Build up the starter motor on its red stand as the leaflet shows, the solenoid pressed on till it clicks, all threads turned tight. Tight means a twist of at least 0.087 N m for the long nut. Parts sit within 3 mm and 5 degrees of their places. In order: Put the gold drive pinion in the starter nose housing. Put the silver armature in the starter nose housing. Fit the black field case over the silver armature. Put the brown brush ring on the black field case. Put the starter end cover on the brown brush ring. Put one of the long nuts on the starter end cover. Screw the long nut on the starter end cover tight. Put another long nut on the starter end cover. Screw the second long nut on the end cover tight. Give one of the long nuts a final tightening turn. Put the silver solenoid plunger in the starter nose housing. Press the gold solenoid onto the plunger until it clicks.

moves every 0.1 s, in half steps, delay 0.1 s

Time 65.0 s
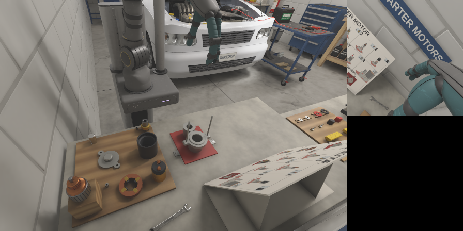C542 R515531336500600500547500412079t513493604i518585605m503586605e467510423

R482522513500416500500t500512500i500488500m500488500
R482526516500412500500t500506501i500498500m500499500
R481532518501410499500t501522499i500487500m500493500
R478536521501410499500t500502500i500499500m500499500
R472542524500410500500t501516498i500489499m500493499
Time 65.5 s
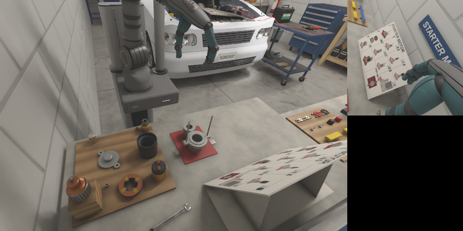C542 R511537340500600500591500459046t513513605i518570606m503574605e466510420

R464556532500410500500t499493500i500503500m500498500
R457570542500412500500t499493500i500503500m500499500
R449582551501424499500m500502500
R444592557500440500500
R441596560500460500500m500501500
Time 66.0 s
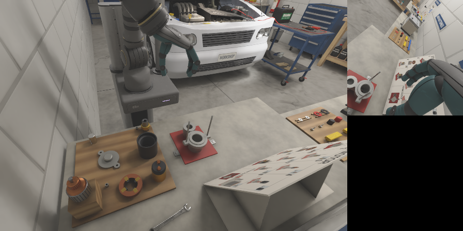C542 R501555350500600500598500522055t512506605i518573606m503574605e465511418

R440598561500474500500
R441598560501486501500
R441600560501492501500
R442600558
R441600557
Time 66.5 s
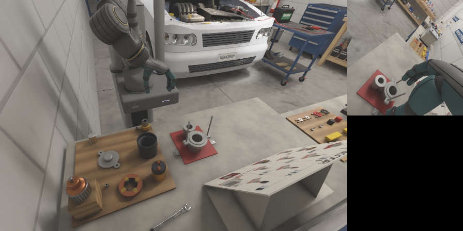C542 R489575362501600500595499531055t512506605i518573606m503574605e459509427

R445602553
R451602550
R457602542
R463598537
R468596531
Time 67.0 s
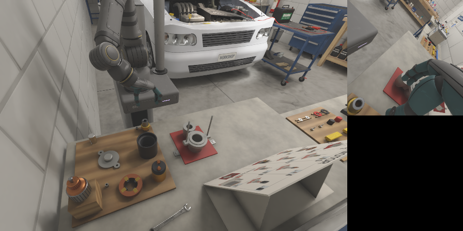C542 R478598373501600500595499531055t512506605i518573606m503574605e458509427

R474594525
R482588516
R489576509
R494550503
hold
